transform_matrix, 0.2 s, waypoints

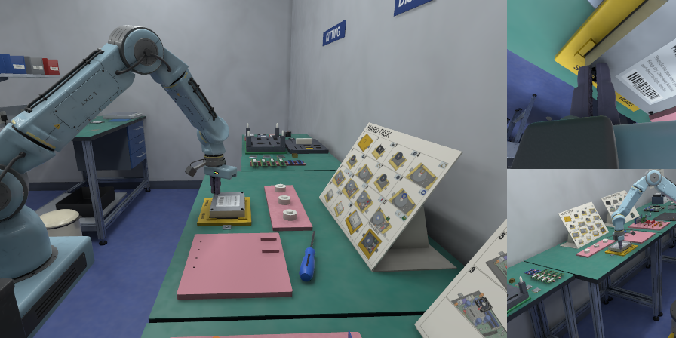R 425 -399 871, 0 1 -100, -55 -84 -1, 5. Base. Camera -508 -496 1219, 96 -3 -29, -3 -100 0
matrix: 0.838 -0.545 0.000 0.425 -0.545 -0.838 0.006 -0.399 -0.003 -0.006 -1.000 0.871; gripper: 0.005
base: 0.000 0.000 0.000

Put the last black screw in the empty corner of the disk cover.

matrix: 0.487 -0.873 -0.007 0.426 -0.873 -0.487 0.008 -0.400 -0.011 0.002 -1.000 0.870; gripper: 0.000
